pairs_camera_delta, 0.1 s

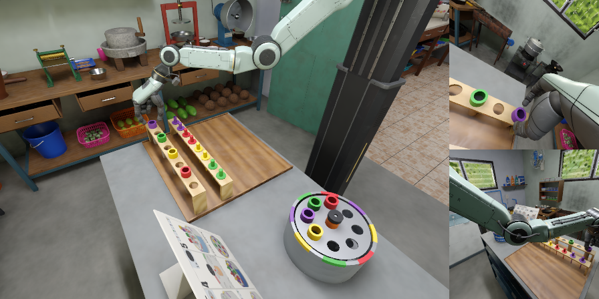R -299 -124 920, 1 76 65, -93 25 -28, 25, tips 19 25 149, 19 86 150, 8 52 90, -14 48 80. Camera 648, 0 -76 -65

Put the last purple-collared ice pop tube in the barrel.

position x=+0 y=+8 z=+5 rotation rx=+0.0 ry=-0.1 rz=+0.1 grip=-6 thumb thumb_x=+0 thumb_y=+4 thumb_z=+0 index index_x=+1 index_y=-7 index_z=+0 middle middle_x=+0 middle_y=+1 middle_z=+0 ring ring_x=+0 ring_y=+0 ring_z=+0
